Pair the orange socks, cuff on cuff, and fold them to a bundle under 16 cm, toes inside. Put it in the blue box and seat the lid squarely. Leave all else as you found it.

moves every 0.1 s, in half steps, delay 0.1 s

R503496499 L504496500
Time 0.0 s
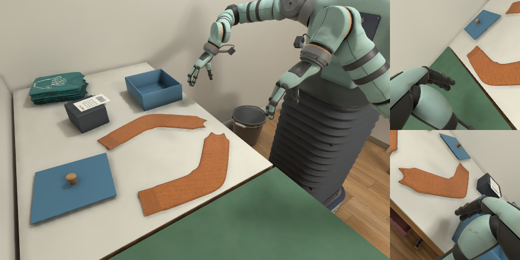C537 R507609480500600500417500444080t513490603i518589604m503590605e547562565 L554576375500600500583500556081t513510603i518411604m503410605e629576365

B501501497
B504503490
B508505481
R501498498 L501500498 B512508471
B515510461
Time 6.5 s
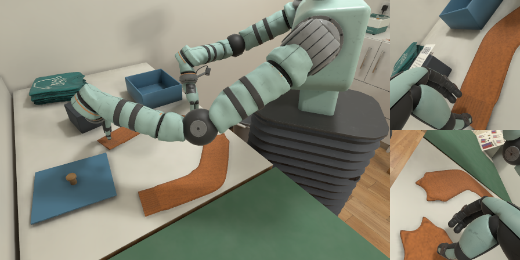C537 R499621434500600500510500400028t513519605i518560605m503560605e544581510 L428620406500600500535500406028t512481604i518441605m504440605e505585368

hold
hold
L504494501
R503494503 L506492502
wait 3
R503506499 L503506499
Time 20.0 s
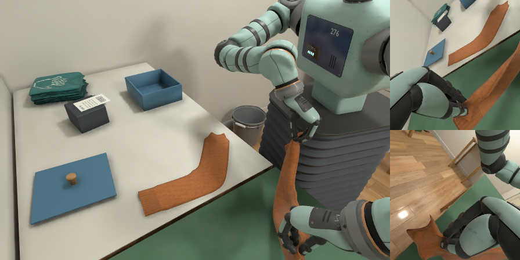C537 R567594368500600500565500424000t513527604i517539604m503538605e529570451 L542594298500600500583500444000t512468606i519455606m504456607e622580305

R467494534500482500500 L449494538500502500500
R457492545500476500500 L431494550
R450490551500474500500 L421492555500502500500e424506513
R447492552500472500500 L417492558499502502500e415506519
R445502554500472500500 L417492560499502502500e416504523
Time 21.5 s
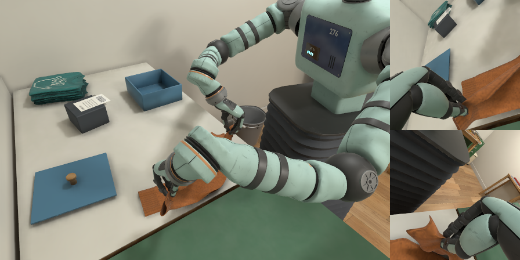C537 R528614400500600500592500462000t513527604i517539604m503538605e523577476 L485609338501600500579500439000t512468606i519455606m504456607e572584328

R468538528 L455552538
R473534524 L462548532
R479528520 L470542527
R483524515 L477534521
R487518510 L485526516
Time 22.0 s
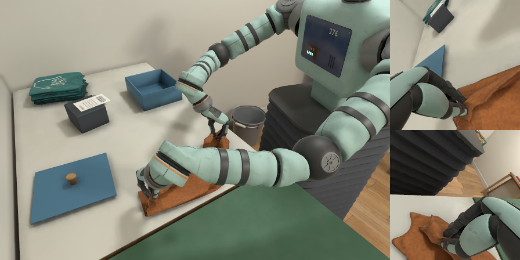C537 R519624407500600500592500462000t513527604i517539604m503538605e524581480 L473623347500600500579500439000t512468606i519455606m504456607e562582339

R495508507 L495512509
L500500504
hold
hold
hold
hold
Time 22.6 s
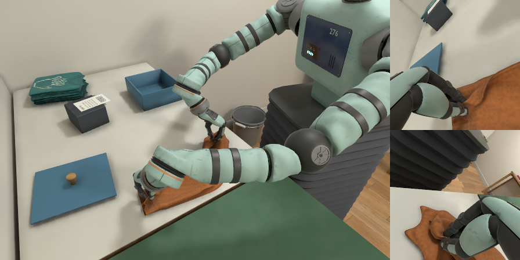C537 R518627408500600500592500462000t513527604i517539604m503538605e525582480 L470627349500600500579500439000t512468606i519455606m504456607e560581342

hold
R502498501 L504496500
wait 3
R502496501t500504499i500499500m500501500 Lt501490497i499505498m500503498
R502494501t500492501i501514503m499517503 L501494503t500504499i499492501m499490500
R502490501t500479501i501529503m500534502 L502490501t500520499i500478500m499479499
R502488501t500475500i500537500m500536500 L504486501t500526499i499474500m500477500
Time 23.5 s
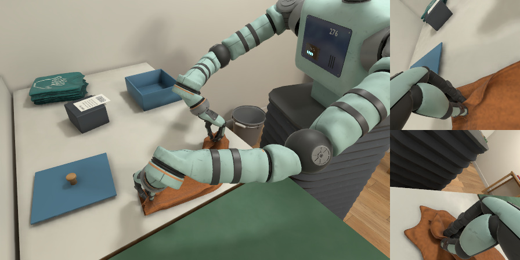C537 R518627408500600500592500462002t513527604i517542605m503541606e525582480 L470627349500600500579500439001t512468606i518454606m504454607e560581342

R502484501i500528498m501524498 L504482501i500479499m500484499
R502480501m501512498 L504480501m500489499
R501474492500510500500 L508480501i500496499m500494499
R500472483500520500500t500498500e500498496 L513480501500498500500
R498478478500528500500 L519478496501496498500
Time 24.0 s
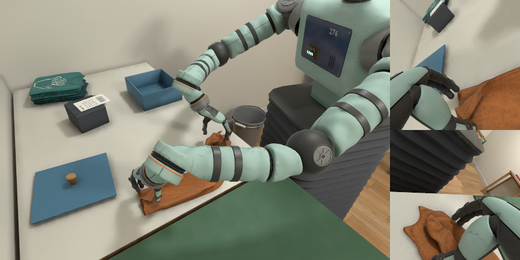C537 R517623407500600500591500459061t513502604i518576605m504576606e524580481 L471624348500600500580500439051t512493605i518428606m503430605e560581341

R499484476498534499500m500501500 L524474492501496498500
R499488476498536499500 L532468489500494500500
R500492478500536500500 L542466486500492500500
R500494478500536500500 L549464485500490500500
R498494478500536500500 L551464484500490500500
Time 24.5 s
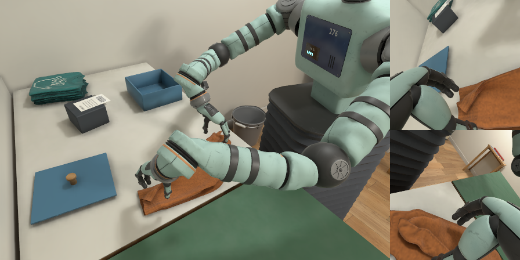C537 R517619400500600500574500433063t513501604i518577605m504577606e524581481 L478617346500600500583500444053t512494605i518428605m503428605e567586334

R498494478499534502500 L550464483501490498500e535512475
R498494478499536502500 L550464483501490498500
R500494478498536499500 L549464485500490500500
R500494478498536499500 L550464483500490500500
R500494478500536500500 L550464483503490499500
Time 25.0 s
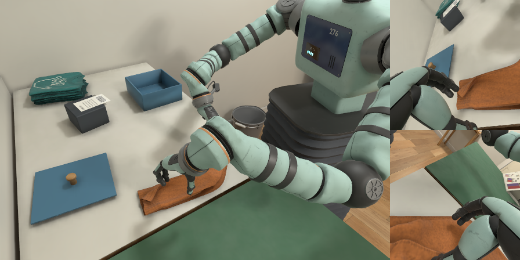C537 R516618394500600500547500411063t513501604i518577605m504577606e525583481 L491607341500600499588500453053t512494605i518428605m503428605e579589326

R500494478500534500500 L551466484501490498500
R498494478499534502500 L551468484501488498500
R497494480499536502500 L554472482501488498500
R499494480498536499500 L554476482500488500500e543498478
R500496478500536500500e510510485 L556480483500488500500e544500481
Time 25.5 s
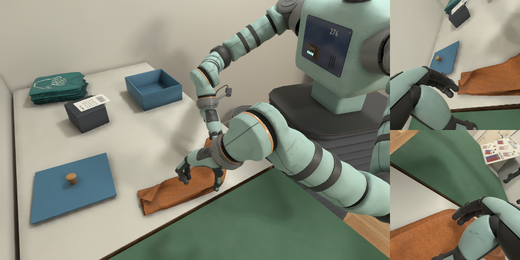C537 R515617387500600500514500401063t513501604i518577605m504577606e526584480 L506599335500600500593500463053t512494605i518428605m503428605e591588317

R498498478499536502500 L557484481501488498500e547498480
R498498478499536502500 L557488479501488498500
R500500478500534500500 L555490481500490500500
R500502478500536500500 L553490484500490500500
R498502478499536502500 L546492488501490498500
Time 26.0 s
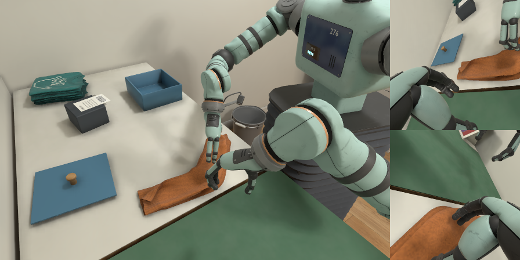C537 R514618380501600500479500402063t513501604i518577605m504577606e528586475 L521596330500600500596500473053t512494605i518428605m503428605e606587311

R498504478499534502500 L537494489499492497500
R499504480500532500500 L527494491498494499500e522500498
R499504485500528500500 L519494495500496500500e513504501
R501502492499516502500
hold
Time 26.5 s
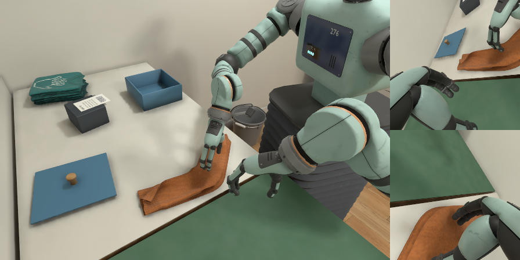C537 R513620374501600500450500414063t513501604i518577605m504577606e532588467 L530595326500600500598500480053t512494605i518428605m503428605e615587309

hold
R501496503
hold
hold
R501506503t500506500i500495500m500495500
R500518504500502500500
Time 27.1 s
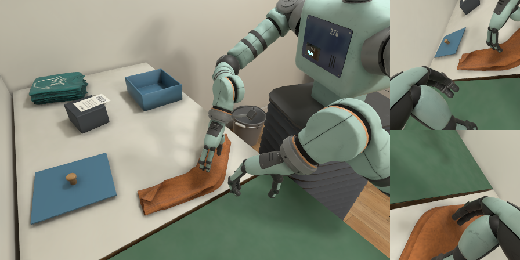C537 R513620373500600500448500415063t513501604i518577605m504577606e532588467 L530595326500600500598500480053t512494605i518428605m503428605e615587309

R498528506500504500500i500495500
R498534506t500505500i500495500m500495500
R499530504500502500500t500505500i500495500m500495500
R499522504t500505500i500495500m500495500
R500512504500502500500t500505500i500495500m500495500
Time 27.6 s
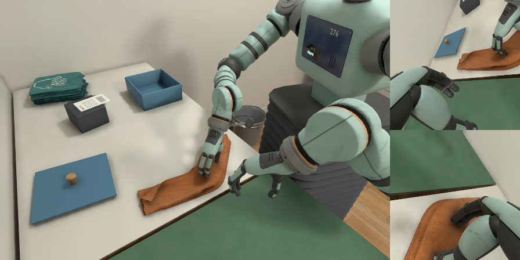C537 R513628374500600500446500416048t513509604i518569605m504570606e534591467 L530595326500600500598500480053t512494605i518428605m503428605e615587309

Rt500504500i500495500m500495500
Rt500504500i500495500m500495500
Rt500504500i500495500m500495500
Rt500504500i500495500m500495500
Rt500504500i500495500m500495500
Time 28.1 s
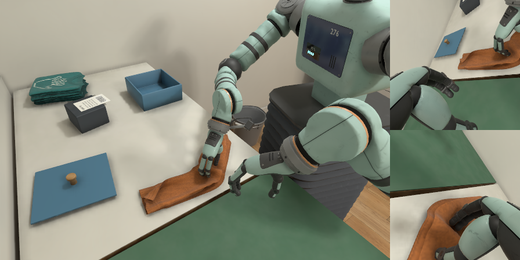C537 R512629374500600500446500416038t513513604i518564605m504564605e534591467 L530595326500600500598500480053t512494605i518428605m503428605e615587309

Rt500504500i500495500m500495500
Rt500504500i500495500m500495500
Rt500505500i500495500m500495500
Rt500505500i500495500m500495500
Rt500505500i500495500m500495500
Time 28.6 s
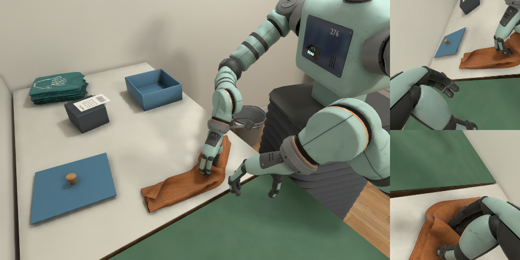C537 R512629374500600500446500416028t513517605i518557605m504557605e534591467 L530595326500600500598500480053t512494605i518428605m503428605e615587309

Rt500505500i500495500m500495500
Rt500505500i500495500m500495500
Rt500506500i500495500m500495500
Rt500506500i500495500m500495500
Rt500506500i500495500m500495500
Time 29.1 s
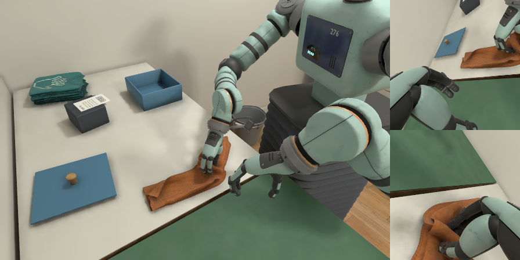C537 R512629374500600500446500416016t512522605i518550605m504550605e534591467 L530595326500600500598500480053t512494605i518428605m503428605e615587309

Rt500507500i500495500m500495500
Rt500507500i500494500m500495500
Rt500508499i500494499m500495500
R501500503t500504499i500493498m500494500
R500486500500498500500m500494499
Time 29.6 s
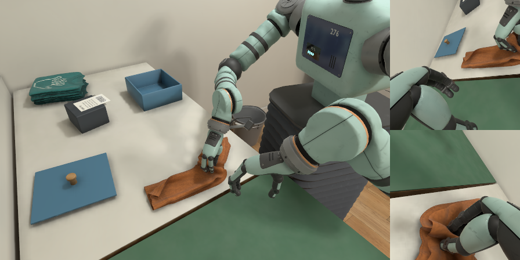C537 R512629374500600500446500416006t512526606i518544606m504545606e534591467 L530595326500600500598500480053t512494605i518428605m503428605e615587309

R499468497500496500500t500507498i500498499m500497499
R498446495500496500500t501512497i499497499m500498498
R497430492500494500500t501515496i499495498m500498498
R496422488500492500500
R491418479498490499500
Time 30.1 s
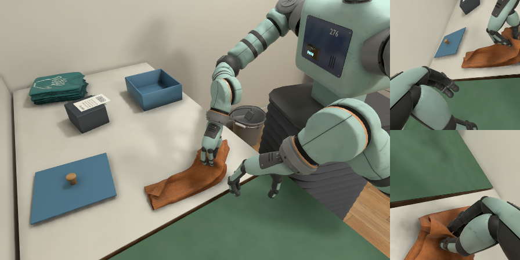C537 R512619372500600500449500414004t513526605i518543606m503543606e531587465 L530595326500600500598500480053t512494605i518428605m503428605e615587309

R487414467500486500500
R483412457500484500500
R479410449500482500500
R479412444497482501500
R479414444497482501500
